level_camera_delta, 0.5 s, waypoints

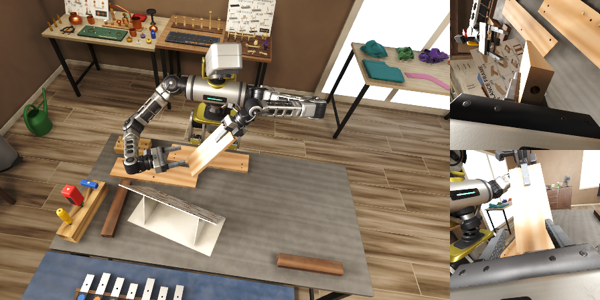R -131 907 686, 95 -2 31, 31 -5 -95, 77. L 41 833 721, -61 77 -20, 73 64 24, 18. Base. Camera 1921, 6 78 62, 100 -8 0

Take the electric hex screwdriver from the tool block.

R395492473445504540489 L500499500500500501482 B500500500
